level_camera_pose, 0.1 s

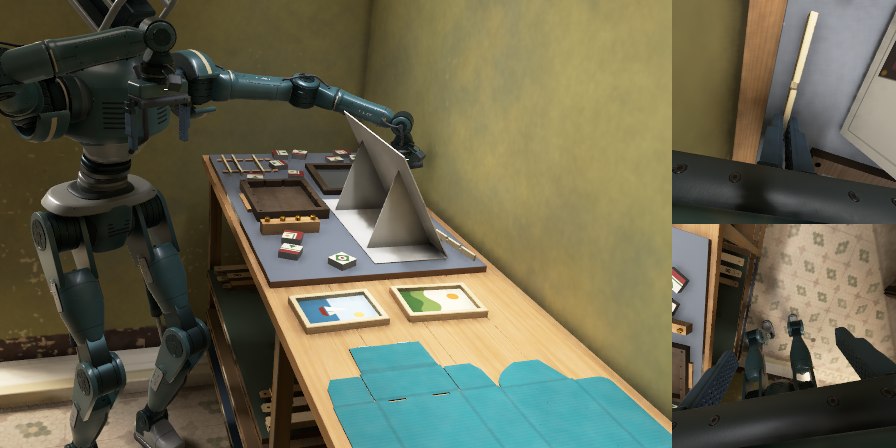R -328 414 1378, 0 100 0, -68 0 -74, 110. L 259 692 1967, 13 99 3, -94 13 -31, 5. Base. Camera 1590, 3 38 92, 100 -8 0
R418604594500600500432500426110 L565673742513599503406513469005 B500500500

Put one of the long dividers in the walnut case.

L564670742513599503406513469000
